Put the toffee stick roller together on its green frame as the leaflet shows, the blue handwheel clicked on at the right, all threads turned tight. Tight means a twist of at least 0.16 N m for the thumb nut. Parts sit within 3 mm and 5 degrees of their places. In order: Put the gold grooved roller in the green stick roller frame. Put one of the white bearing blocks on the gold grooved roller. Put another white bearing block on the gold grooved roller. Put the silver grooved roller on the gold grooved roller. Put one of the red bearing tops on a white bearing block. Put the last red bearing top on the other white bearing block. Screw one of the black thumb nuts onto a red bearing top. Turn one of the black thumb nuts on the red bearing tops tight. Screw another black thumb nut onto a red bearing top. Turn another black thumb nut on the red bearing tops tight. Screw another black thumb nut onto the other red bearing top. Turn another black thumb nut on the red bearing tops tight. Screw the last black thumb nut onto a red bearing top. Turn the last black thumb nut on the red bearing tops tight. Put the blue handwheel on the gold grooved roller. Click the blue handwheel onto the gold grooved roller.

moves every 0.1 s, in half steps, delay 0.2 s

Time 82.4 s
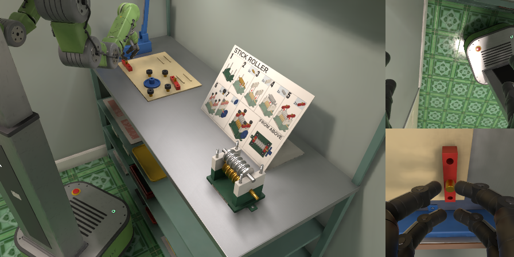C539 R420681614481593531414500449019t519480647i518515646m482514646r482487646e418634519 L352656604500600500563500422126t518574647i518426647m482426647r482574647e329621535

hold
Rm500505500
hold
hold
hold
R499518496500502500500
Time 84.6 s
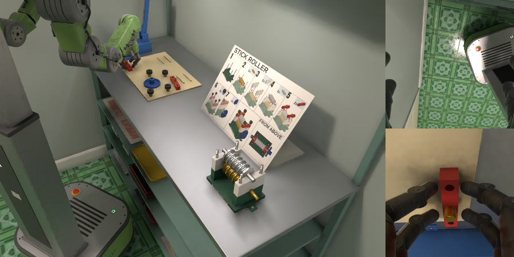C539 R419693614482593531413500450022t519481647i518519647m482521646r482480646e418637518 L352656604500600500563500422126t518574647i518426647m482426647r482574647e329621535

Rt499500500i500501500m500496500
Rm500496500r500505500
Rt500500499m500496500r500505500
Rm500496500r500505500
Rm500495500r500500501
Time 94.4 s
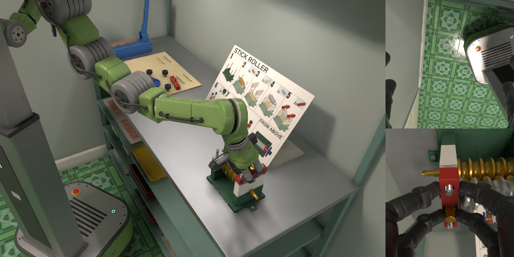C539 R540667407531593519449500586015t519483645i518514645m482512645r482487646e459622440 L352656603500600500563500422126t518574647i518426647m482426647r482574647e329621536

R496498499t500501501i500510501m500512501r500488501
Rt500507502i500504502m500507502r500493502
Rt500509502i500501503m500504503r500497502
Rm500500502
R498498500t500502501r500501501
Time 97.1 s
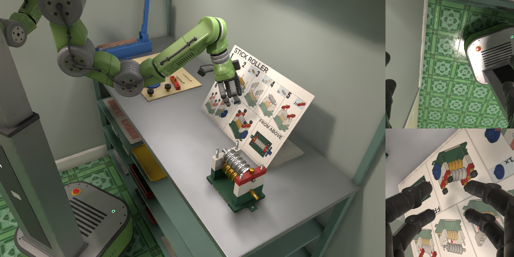C539 R536656488536593492520501598036t519474646i518526647m482526646r482474646e447635481 L352656603500600500563500422126t518574647i518426647m482426647r482574647e329621536

R443510593500528500500
R441512591500528500500
R440514590502528500500
R440512590502528500500
R441510591500528502500
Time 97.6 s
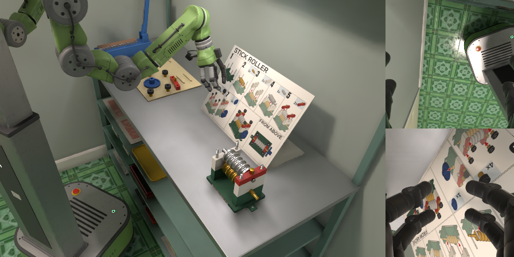C539 R522659514533593483546500589036t519474646i518526647m482526646r482474646e441636492 L352656603500600500563500422126t518574647i518426647m482426647r482574647e329621536

R441512591500528502500
R441512591502528500500
R441512591502530500500
R441512591502530500500
R440512590502528500500
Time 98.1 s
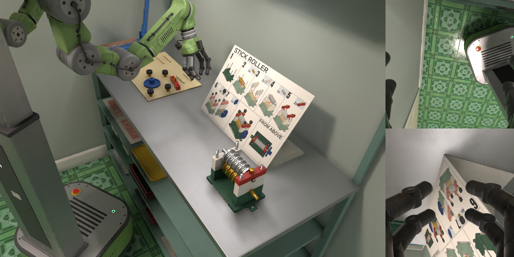C539 R506663539527593475568500574036t519474646i518526647m482526646r482474646e439633503 L352656604500600500563500422126t518574647i518426647m482426647r482574647e329621535

R440512589502528500500
R442512589502528500500
R442514589502528500500
R443518585502526500500
R448524580502524500500
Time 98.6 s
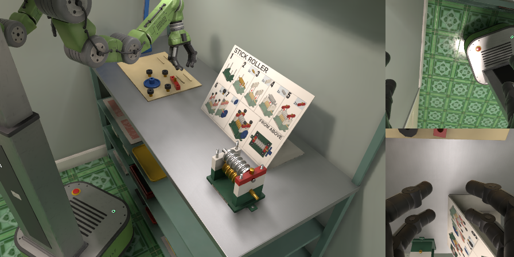C539 R490666563519593468585500552036t519474646i518526647m482526646r482474646e438626519 L352656604500600500563500422126t518574647i518426647m482426647r482574647e329621535

R462532557504518501500
R478534532504510501500
R491522512
R498506501
hold
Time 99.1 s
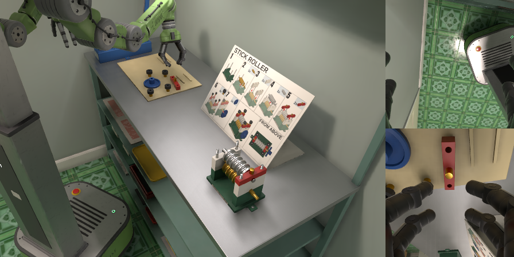C539 R479674581513593465594500535036t519474646i518526647m482526646r482474646e438623533 L352656604500600500563500422126t518574647i518426647m482426647r482574647e329621535

R501498496502500500500
hold
hold
R499506498e500510500 L499508498e500508502
R499520496e500522500 L499522498e500522502
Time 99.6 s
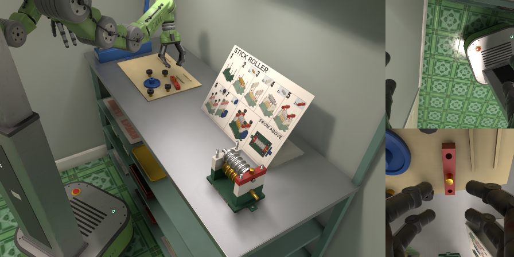C539 R479675582512593466594500534036t519474646i518526647m482526646r482474646e438623533 L352656604500600500563500422126t518574647i518426647m482426647r482574647e329621535

R499530496e500530502 L499530498e501530502
R499522498e501524502 L500522498e501524502
hold
R499498498
hold
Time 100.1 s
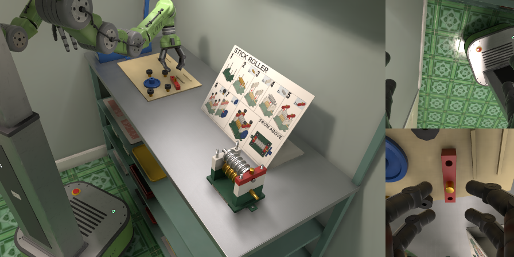C539 R478680582512593466594500535036t519474646i518526647m482526646r482474646e438629533 L351661604500600500563500422126t518574647i518426647m482426647r482574647e329626535

hold
hold
R501518494
R502538490
R500546490
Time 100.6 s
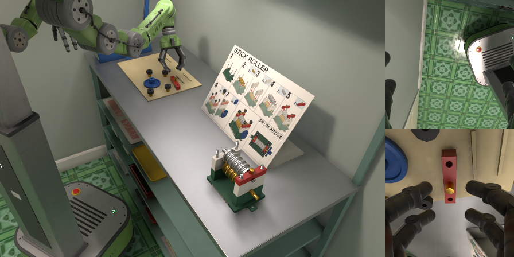C539 R478680582513593466594500535036t519474646i518526647m482526646r482474646e438629533 L352661603500600500563500422126t518574647i518426647m482426647r482574647e329626535

R499544494
R499534498
R498522500
R499512498
hold
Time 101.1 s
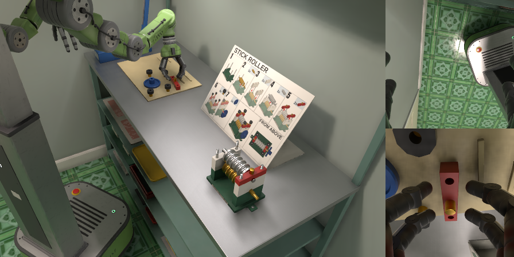C539 R479691581512593465594500534036t519474646i518526647m482526646r482474646e438632532 L352661604500600500563500422126t518574647i518426647m482426647r482574647e329626535

hold
hold
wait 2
R501498496
R501498494
hold
